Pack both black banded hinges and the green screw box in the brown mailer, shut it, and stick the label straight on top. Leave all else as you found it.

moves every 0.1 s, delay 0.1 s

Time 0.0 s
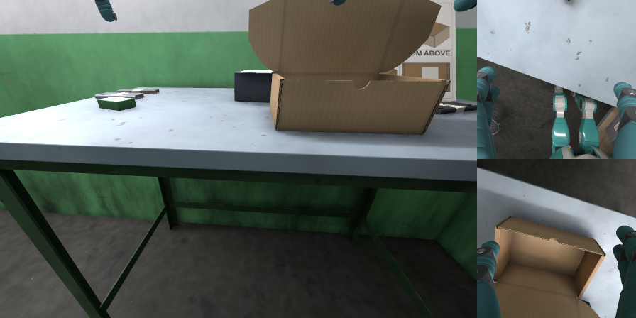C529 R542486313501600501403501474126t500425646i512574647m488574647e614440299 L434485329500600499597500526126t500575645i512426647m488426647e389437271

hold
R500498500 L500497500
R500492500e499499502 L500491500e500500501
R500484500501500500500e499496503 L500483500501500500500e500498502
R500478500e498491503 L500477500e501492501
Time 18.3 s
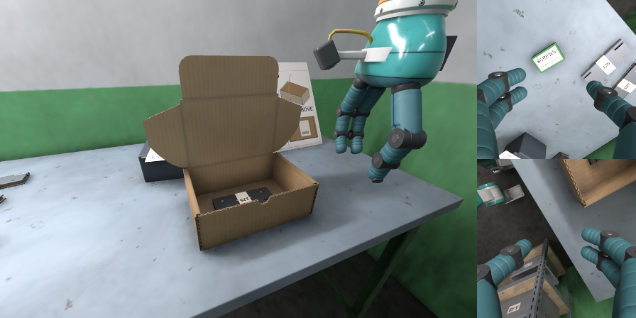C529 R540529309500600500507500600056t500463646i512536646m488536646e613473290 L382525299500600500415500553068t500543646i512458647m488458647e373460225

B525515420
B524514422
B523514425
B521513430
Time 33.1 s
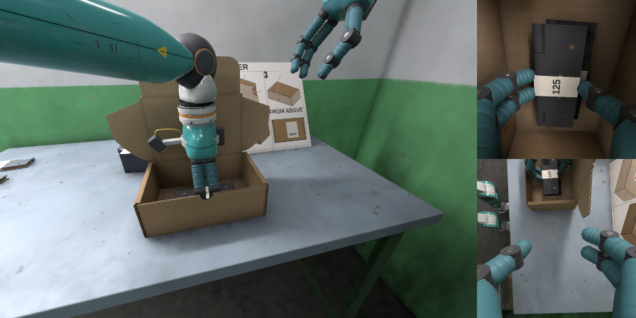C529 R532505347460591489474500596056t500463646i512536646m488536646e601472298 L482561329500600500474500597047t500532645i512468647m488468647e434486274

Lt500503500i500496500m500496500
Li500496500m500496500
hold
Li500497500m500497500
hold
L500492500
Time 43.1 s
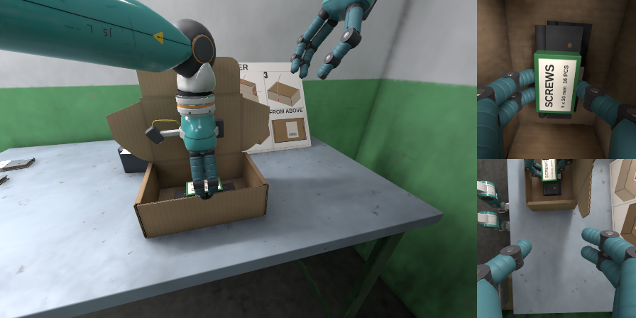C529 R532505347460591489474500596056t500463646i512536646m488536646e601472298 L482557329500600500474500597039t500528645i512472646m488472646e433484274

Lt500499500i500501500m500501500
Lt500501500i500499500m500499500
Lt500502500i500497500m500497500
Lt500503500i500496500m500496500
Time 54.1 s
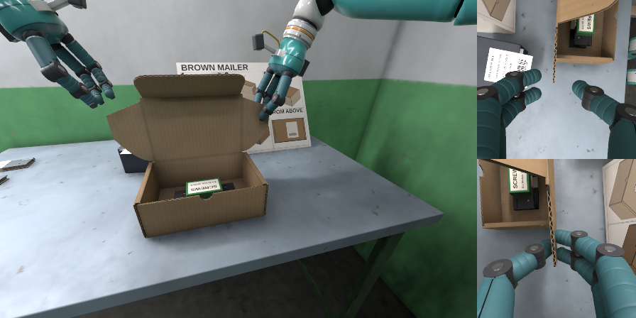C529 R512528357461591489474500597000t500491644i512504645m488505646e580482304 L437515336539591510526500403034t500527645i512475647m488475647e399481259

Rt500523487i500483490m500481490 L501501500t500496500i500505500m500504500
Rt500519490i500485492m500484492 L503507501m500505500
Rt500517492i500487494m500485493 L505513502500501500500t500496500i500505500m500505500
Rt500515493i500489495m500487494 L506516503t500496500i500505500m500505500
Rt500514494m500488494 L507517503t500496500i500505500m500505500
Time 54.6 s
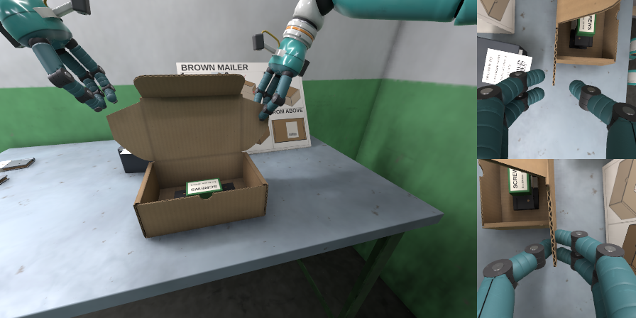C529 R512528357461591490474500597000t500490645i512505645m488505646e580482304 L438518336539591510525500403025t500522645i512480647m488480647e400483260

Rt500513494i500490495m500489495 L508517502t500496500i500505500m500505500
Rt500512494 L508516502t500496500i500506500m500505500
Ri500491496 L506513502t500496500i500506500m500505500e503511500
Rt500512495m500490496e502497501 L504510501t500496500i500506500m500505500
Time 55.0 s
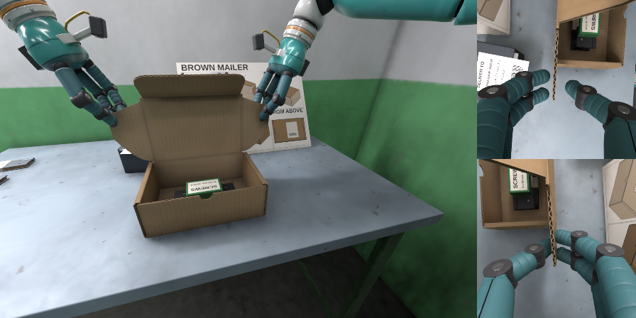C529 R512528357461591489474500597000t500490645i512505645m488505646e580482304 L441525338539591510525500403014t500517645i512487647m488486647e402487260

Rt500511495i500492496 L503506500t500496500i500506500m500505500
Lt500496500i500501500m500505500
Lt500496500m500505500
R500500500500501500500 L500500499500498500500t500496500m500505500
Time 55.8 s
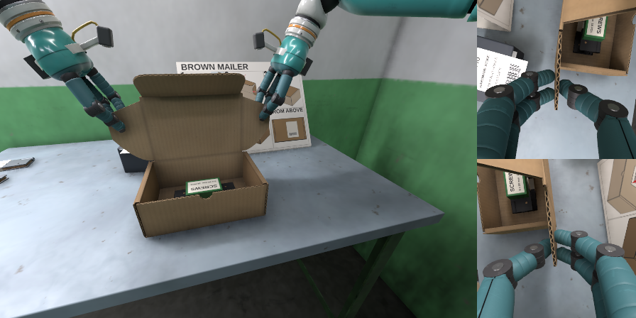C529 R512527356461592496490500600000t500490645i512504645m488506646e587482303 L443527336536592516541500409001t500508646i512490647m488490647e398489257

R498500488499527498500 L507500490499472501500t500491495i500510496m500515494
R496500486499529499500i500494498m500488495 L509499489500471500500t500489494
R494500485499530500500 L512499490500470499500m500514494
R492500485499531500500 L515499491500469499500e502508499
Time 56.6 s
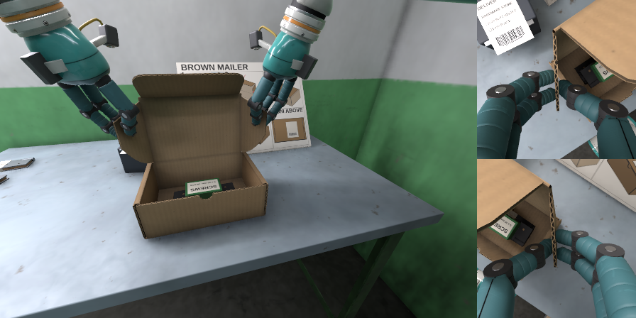C529 R509527346470592526566500575000t500490645i512506646m488505646e594482300 L451527329512592538595501468000t500508645i512492647m488494647e396494253

R484505489505522503500 L519502497507479500500
R486507490507517502500i500489495m500492496 L518504497508483501500i500513495m500509496
R490510490509511502500 L515506495509488501500
R494512489510507502500i500489495m500494497 L513509492511494502500i500513495
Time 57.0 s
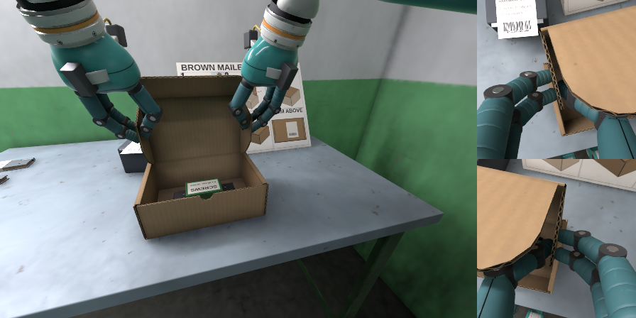C529 R503528341478586545588497547000t500490645i512508646m488503645e589486301 L458529328496587550600503503000t500508645i512489647m488496646e402499256

R499515488511501501500 L509512489511500505500
R502518488512497500500e508512494 L507514487511504506500
R504519490512495498500e509512493 L504515488510505507500
R504519492511494497500e508519492 L502515489508506507500
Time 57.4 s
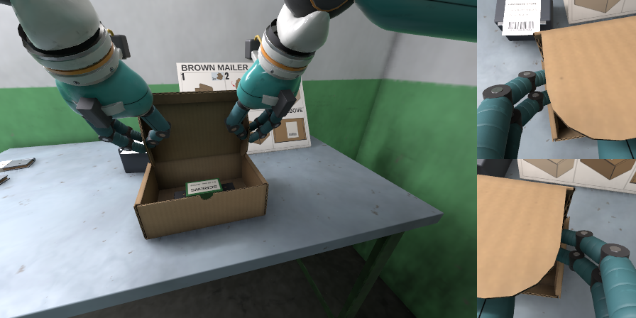C529 R503533335477576560589492545000t500490645i512509645m488503645e592491299 L460533323490576564599509506000t500508645i512488647m488496646e401504252

R505517494509495497500e507523490 L501514491507506507500m500507497
R506516496508496496500e507519490 L500513493506505506500
R505513498507496496500i500485495e505514491 L499510496505504506500e495499495
R504512499505497497500e504512493 L498509497503504505500i500516494e495493500
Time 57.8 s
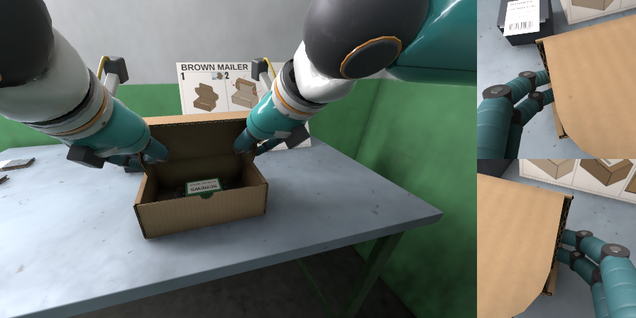C529 R506537332475568569586482548000t500491645i512509645m488504646e596499295 L459538319487568573598518501000t500508645i512489647m488496646e398506248

R502509500503498498500e502509496 L499506499501503503500e496494502
L501503501500501502500e499497502
R501504503m500496498 L501501502
hold
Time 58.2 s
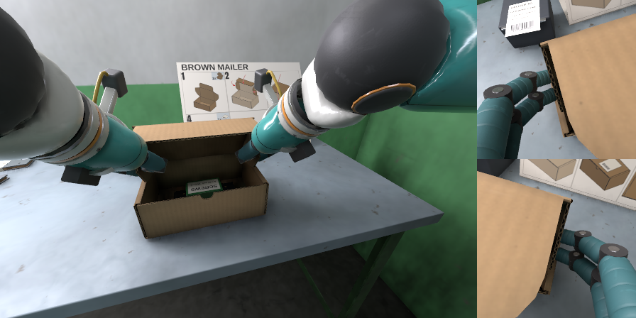C529 R507539332474565572585479549000t500490645i512508645m488503645e597501294 L459539318486565575598522500000t500509645i512490646m488496646e397505249

R500500501500500500500
hold
R500501501
hold
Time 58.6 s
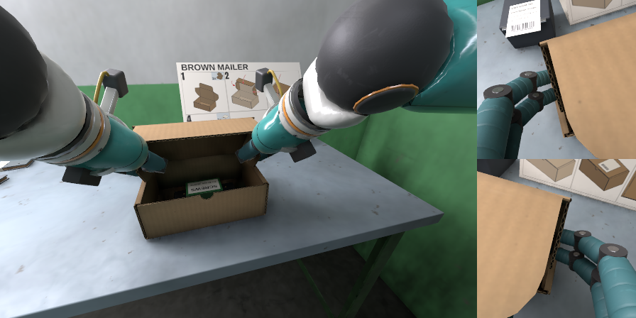C529 R507538331474564572585479549000t500490645i512508646m488503645e597501293 L459539318486565575598522500000t500509645i512490646m488496646e397505249

R500500500500500500500
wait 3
R500501501m500497499
R500503501499499498500t500505498i500493498m500499500
R501505502499498497500t500499500i500500501m500501500
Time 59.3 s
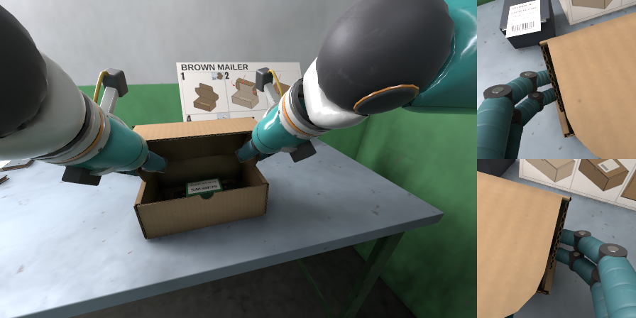C529 R507538332474564572585480549000t500490645i512508646m488503645e597501293 L459539318486565575598522500000t500509645i512490646m488496646e397505249

R501505502t500498500i500501500m500502500
R502505502t500497500i500502500m500503500
R502502501t500497500i500503499m500504500
R503500498499499500500t500493500i500508500m500511501
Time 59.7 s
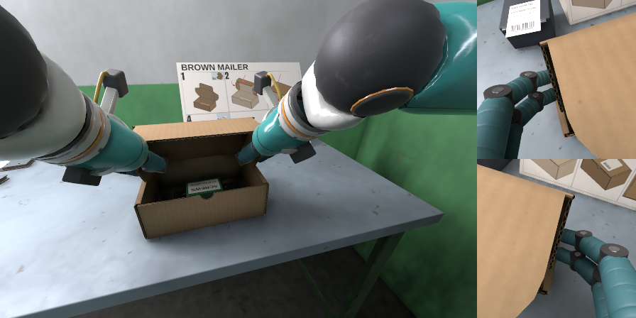C529 R507540332474565571584478550005t500486646i512510646m488505645e597501293 L459539318486565575598522500000t500509645i512490646m488496646e397505249

R506497488496500499500t500492500i500507500m500511501
R511494480491501498500t500496500m500509501
R520488484482502497500t500500499e512477502
R528482494474504496500
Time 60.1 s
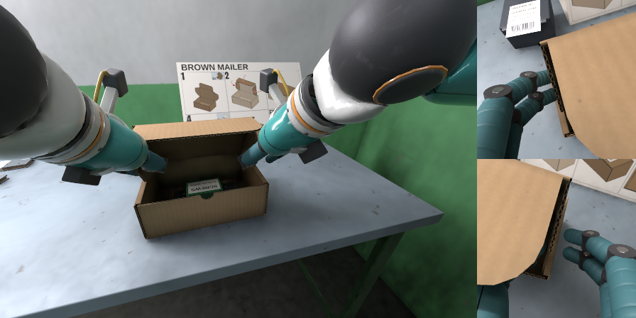C529 R510539327476570567584480551020t500479646i512517646m488515646e599500293 L459539318486565575598522500000t500509645i512490646m488496646e397505249

R527473507468505499500t500501500e513472501
R520466517465506504500m500501500e505479503
R503460522467506510500
R486459524472507514500
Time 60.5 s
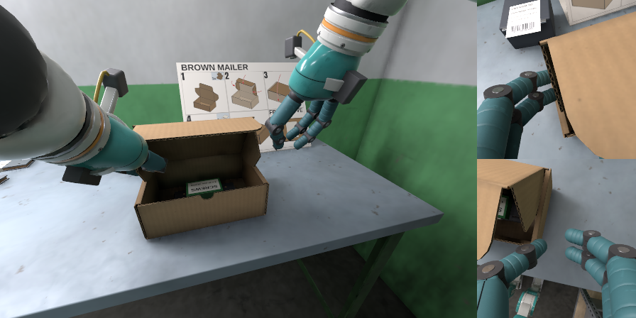C529 R521527330479594527588506548020t500481646i512518646m488518647e603486295 L459539318486565575598522500000t500509645i512490646m488496646e397505249

R470471523478506513500
R460488521482505510500
R454500518486504508500
R453505516489504506500
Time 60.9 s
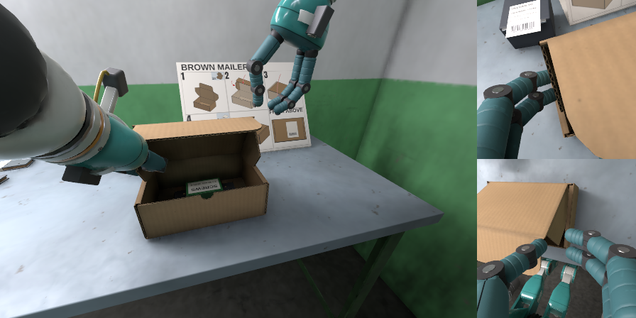C529 R509517337465594500588532535020t500481646i512518646m488518647e591485301 L459539318486565575598522500000t500509645i512490646m488496646e397505249

R457509511491504505500
R464511506493503505500
R480511498496502503500 Lt500489495i500514495m500506498
R496511491
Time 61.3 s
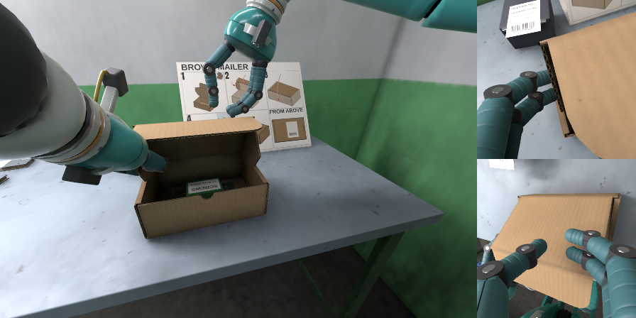C529 R489520341457590488586544525020t500481646i512518646m488518647e572488305 L459539318486565575598522500000t500509645i512490646m488496646e397505249

R503507492
hold
hold
hold
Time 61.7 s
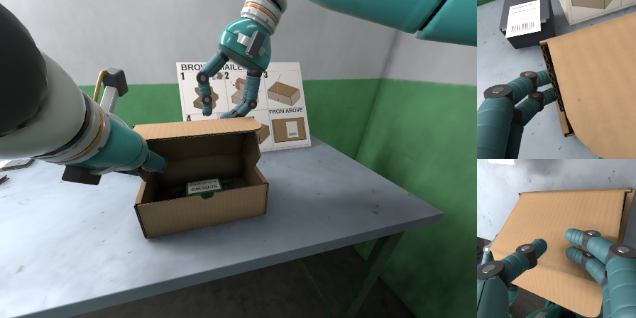C529 R489523338457590488586545524020t500481646i512518646m488518647e574490304 L459539318486565575598522500000t500509645i512490646m488496647e397505249

L500500500500500500500
hold
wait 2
L500500500500500500500
hold
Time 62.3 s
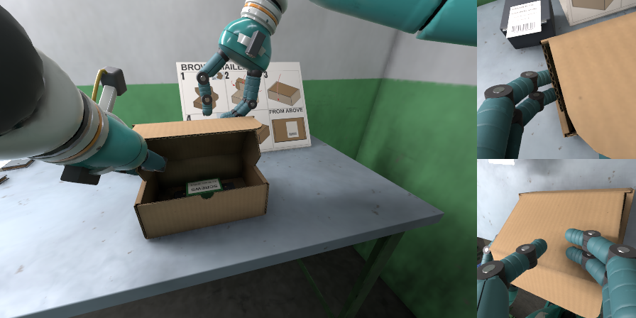C529 R489523338457589488586545524020t500481646i512518646m488518647e574490304 L459539318486564575598521501000t500509645i512490647m488496647e397505249

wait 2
L500502500499501501500t500491496i500509496m500504498
L500503501498501501500t500497499i500503499m500501499
L500503500t500501500i500499500m500499500
Lt500502500i500498500m500498500
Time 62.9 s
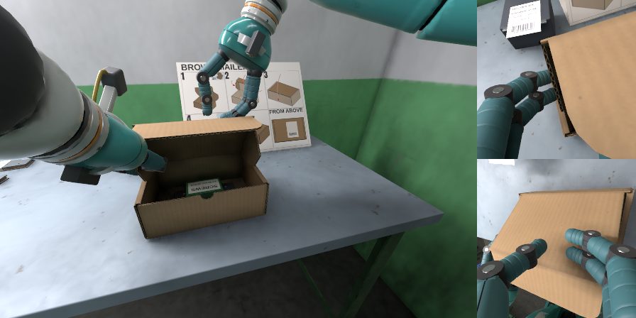C529 R489523339457589488586545524020t500481646i512518646m488518647e574490304 L459539318486565574598522500000t500510645i512489647m488496647e397505249

L499503500t500504500i500497500m500497500
L499501498499499500500t500505500i500496500m500495500
L501497488497498499500t500508500i500493500m500488500
L502493478493498498500t500505500i500496500
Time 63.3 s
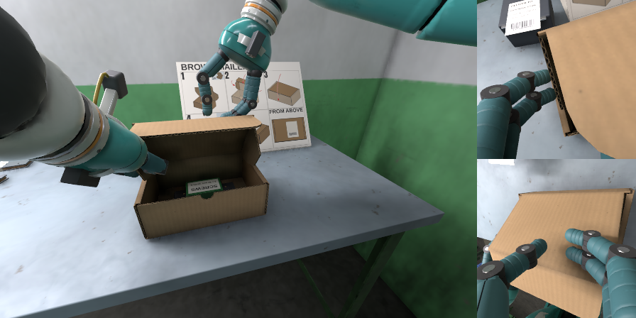C529 R489523339457589488586545524020t500481646i512518646m488518647e574490304 L459540317485566573598521500009t500514645i512485647m488491647e397505249

L494490476486498495500t500503500
L484486479480497492500
L477478484476496489500
L475470490476495486500
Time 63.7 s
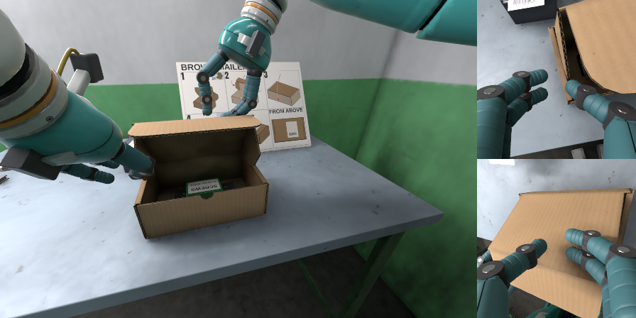C529 R489523339457589488586545524020t500481646i512518646m488518647e574490304 L455535306490582556599512500019t500519645i512482647m488482647e392499247

L488460495484493484500
L505456499493492484500
L525466502498492487500e508481516
Rm500501500 L540481503499493490500e517483524
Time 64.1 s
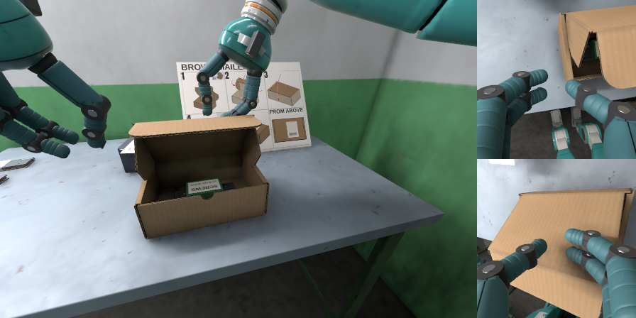C529 R489523339457589488586545524020t500481646i512518646m488518647e574490304 L453518304505592539599490510019t500519645i512482647m488482647e390490249

R500501500 L548491503499495492500
L550498503499496493500
L548502505500497495500
L544505507500498497500
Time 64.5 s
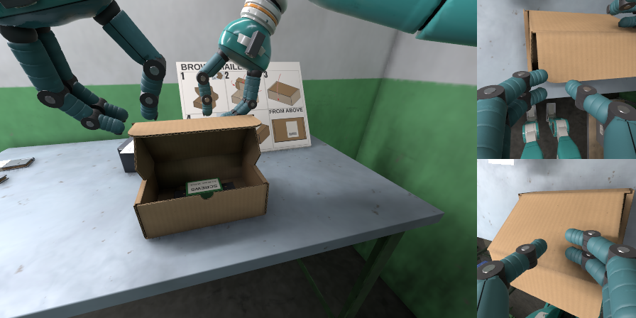C529 R489523339457590488586545524020t500481646i512518646m488517646e573490304 L471515306512592538596480517019t500519645i512482647m488482647e399488258

Rm500502501 L535507507
L525506506
L513503504
hold
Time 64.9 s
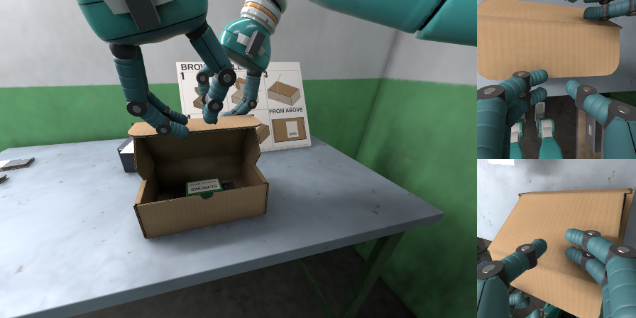C529 R489523339457589488586545524020t500481646i512518646m488518646e573490304 L487517309514591538596478519019t500519645i512482647m488482647e413489266

L500501500
hold
hold
Rm500502501 L499504502
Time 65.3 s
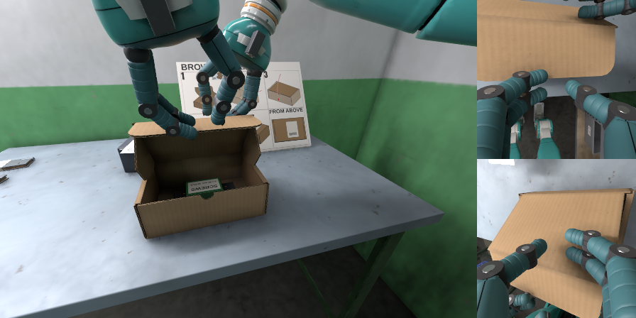C529 R489523339457590488586545524020t500481646i512518646m488518646e574490304 L488517309514591538596478519019t500519645i512482647m488482647e413490266

L498510504
R500502498 L499514503
R501503497 L500516501i500499500
R501504496 L500518501
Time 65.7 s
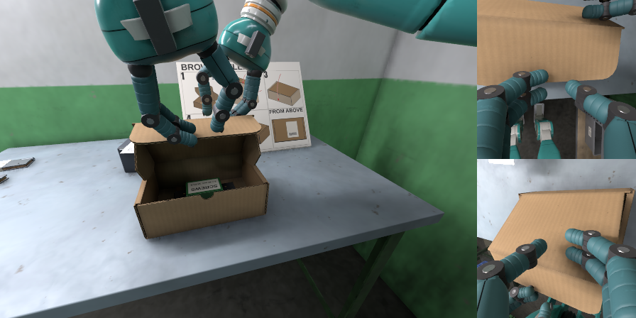C529 R489523338457589488586545524020t500481646i512518646m488518647e574490304 L487521310514591538596478519019t500519645i512483646m488482647e412491265

R502504494 L499520502
R502505493 L499520502
R502506493 L499519503i500498501
R502507493 L499517504i500497501
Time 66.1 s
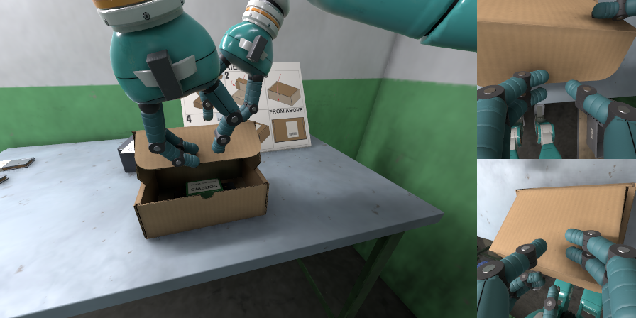C529 R490525336457589488586545524020t500481646i512518646m488518647e576492303 L487529310514591538596478519019t500519645i512484646m488482647e412496263

R502508493 L499516505
R502508493 L499514505i500496501
R502508493 L499511504i500496502
R501507494m500503501 L498508504
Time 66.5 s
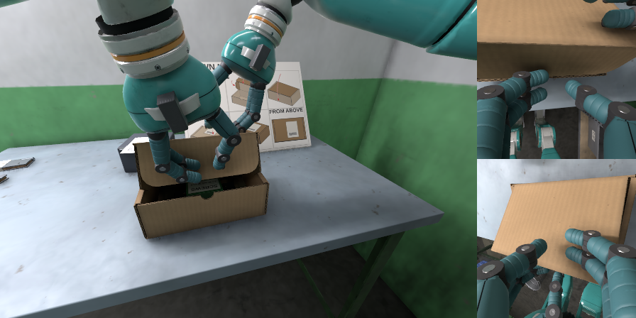C529 R491528333457589488586545524020t500481646i512518646m488517647e578494302 L487537312514591538596478519019t500519645i512483646m488482647e411500262

R501506496 L498505503
R500504497 L499502503
Rm500504501 Li500496501
hold
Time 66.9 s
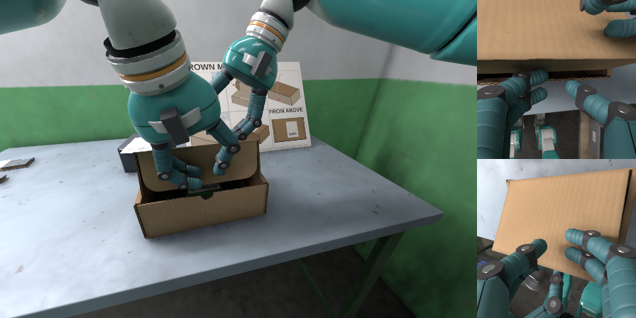C529 R491529332457589488586545524020t500481646i512518646m488517646e579495302 L487539312514591538596477519019t500519645i512483647m488482647e411500261

Rm500504501 L499499501
hold
R501504497 L499501500
R501507495m500504501 L500504499
R501509495 L501505498
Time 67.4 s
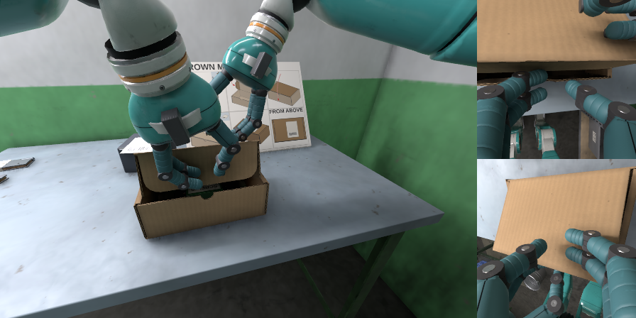C529 R491530331457589488586545524020t500481646i512518646m488517646e580496301 L487540312514591538596477519020t500519645i512482647m488482647e411501261

R501509494 L501504497i500497500
R502509494m500505501 L501503496i500498500
R502510494 L500502495i500499500
R501510495m500505502 L500494490e498503497
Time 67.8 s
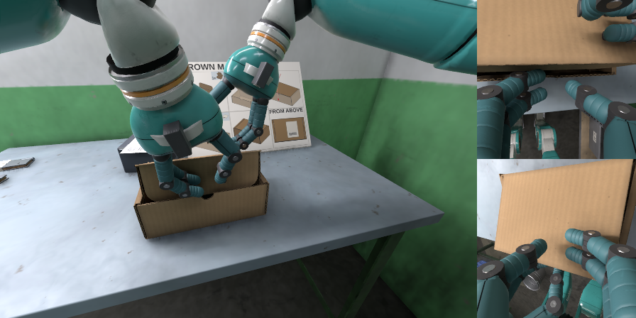C529 R492533329457589488586545524020t500481646i512518646m488517646e581498300 L488542310514591538596477519021t500519645i512480647m488482647e411502260

R501508496 L497485486i500501500
R501507497 L485480489i500502500
R502509496 L470478495
R501510495 L463477499
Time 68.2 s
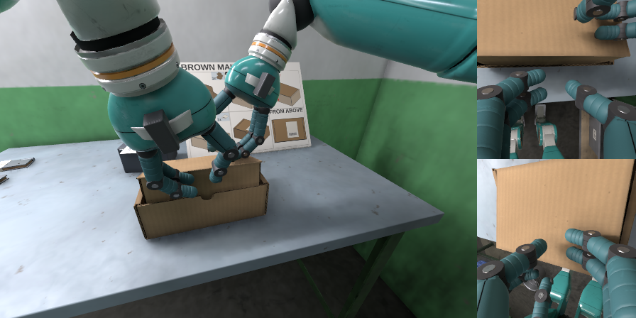C529 R492536327457589488586545524020t500481646i512518646m488518646e582500299 L483535306514591539596477519020t500519645i512481647m488482647e405500258

R501510495 L462478500
R502511495 L463478500
R502512494 L466479499
R501511495 L473484500
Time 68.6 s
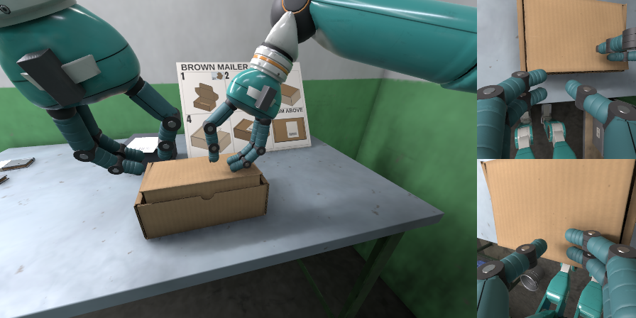C529 R493540325457589488586545524020t500481646i512518646m488519647e583502298 L469527305514591539595477519020t500519645i512481647m488482647e395495252

R501509496 L481489500
R501508497m500503501 L490495500500500500500
R501507498
hold
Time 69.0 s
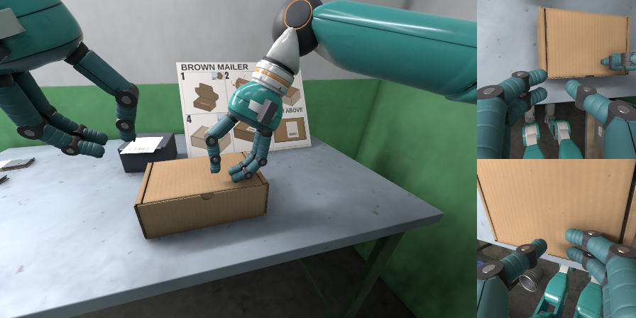C529 R494544323457589488586545524021t500481646i512518646m488519647e585505297 L460522305514591539595477519020t500519645i512481647m488482647e389491248

hold
Rm500502501
hold
R500499500t500496500i500505500m500506500 L500500502500499499500t500504500i500497500m500496500
R500490500t500488500i500513500m500516500 L497500514502494495500t500507500i500494500m500493500
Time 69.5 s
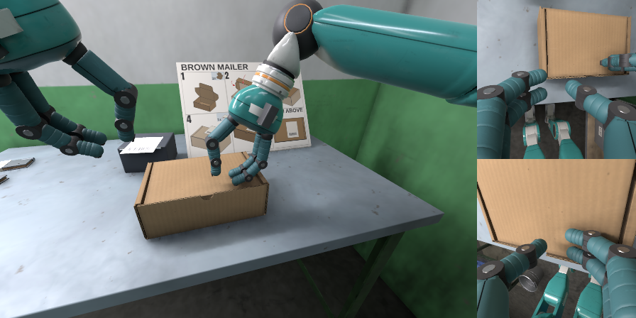C529 R494545323457589488586545524021t500481646i512518646m488519647e585505296 L460522305514591539595477519020t500519645i512481647m488482647e389491248

R500479503500500499500t500480500i500521500m500527499 L494500528504488489500
R502471513501502495500t500475500i500525500m500526499 L491500541505482484500t500504500
R506470525501505490500t500474500i500527500m500524499 L489500550507478480500
R509472536502507486500t500474500i500527500m500522500 L488501554507476479500
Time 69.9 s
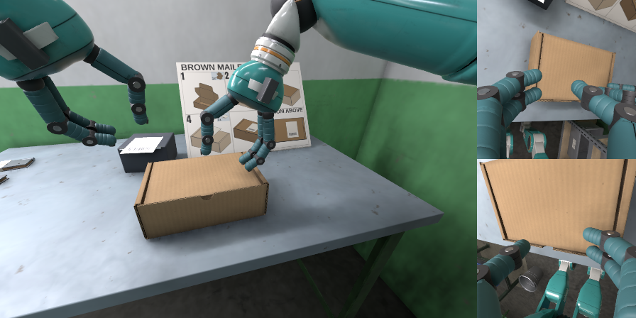C529 R495534329463593490590538522077t500453646i512546647m488549647e581497301 L457521322523584550580455539033t500526645i512476647m488475647e390496246

R511475543502508483500t500473499i500526500m500523500 L488502555507475478500
R512477546502508482500t500481499i500515500m500513500 L489501555508475478500
R511477546503508482500i500511499m500510499 L489501555508475478500
R510478543503508483500t500496500m500505500 L489500554508475479500
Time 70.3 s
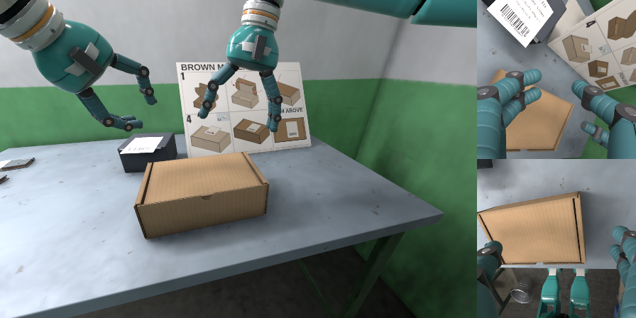C529 R500525346484599496598516512125t500427646i512570647m488570647e571485306 L452522343526572565549432555034t500526645i512475647m488475647e395503247

R510480539503508484500 L490501550507477481500
R508485530502506488500 L493501539506482485500
R505490520502504492500 L495501527505487489500
R502496510 L498500514503493494500
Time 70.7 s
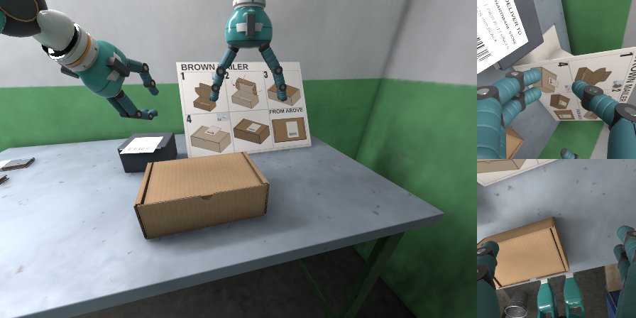C529 R504517361504600499600496502126t500425646i512574646m488575647e553471307 L448522363521559578513419558034t500526645i512475647m488475647e404509252

R500499503501500498500
R500500501
hold
hold
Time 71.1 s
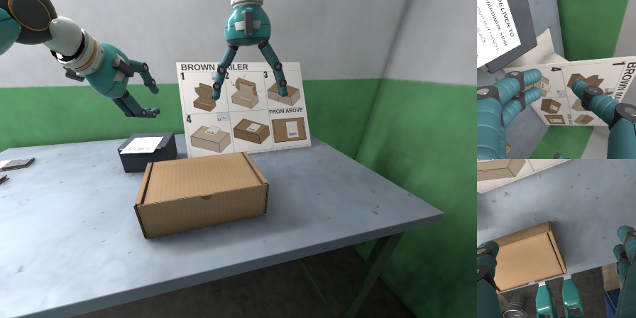C529 R505516363507600500600493501126t500425646i512574646m488574647e548469306 L448522365520557579508418557034t500526645i512475647m488475647e407510253

hold
B497496507
B492488519
B486480532
B482473542
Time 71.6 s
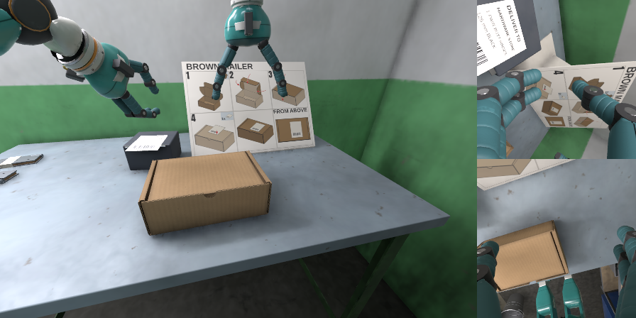C529 R505516363507600500600493502126t500425646i512574646m488574647e549469306 L448522365520557579508418557034t500526645i512475647m488475647e407510255

B479469548
B479468550
B480470548
B483474542
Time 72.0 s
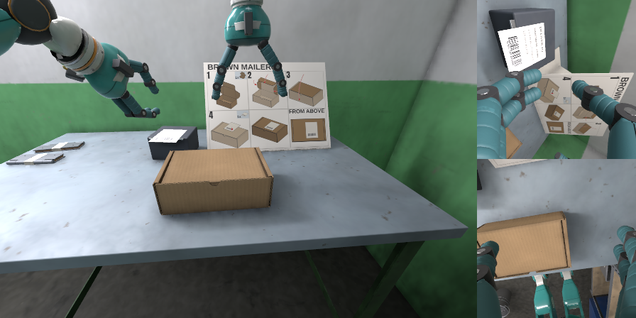C529 R504516363507600500600493502126t500425646i512574646m488574647e548469306 L448522365520557580508418557034t500526645i512475647m488475647e406510256

B486479533
B491487521
hold
hold
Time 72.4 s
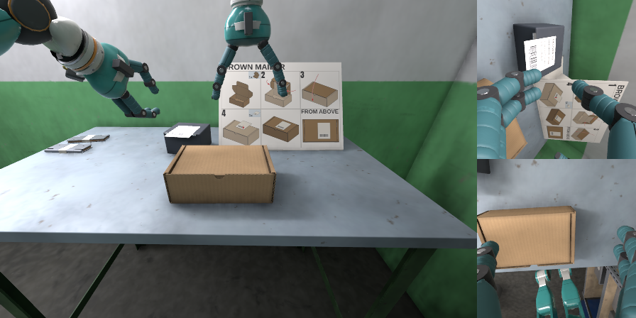C529 R504516363507600500600493502126t500425646i512574646m488574647e548469307 L448522365520557580508418557034t500526645i512475647m488475647e406510253

R498501501
hold
hold
hold
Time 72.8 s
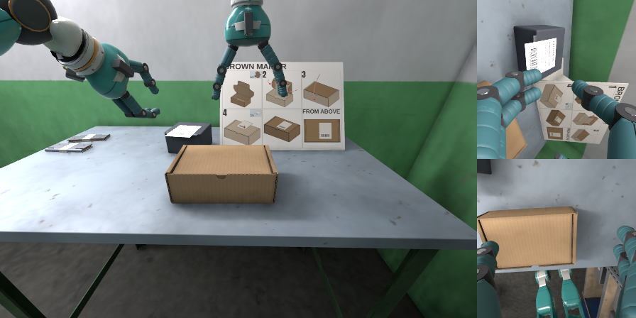C529 R505516363507600500600493502126t500425646i512574646m488574647e548469306 L448522365520557580508418557034t500526645i512475647m488475647e407510253

hold
L499502500
L500509501
L500518502500501500500
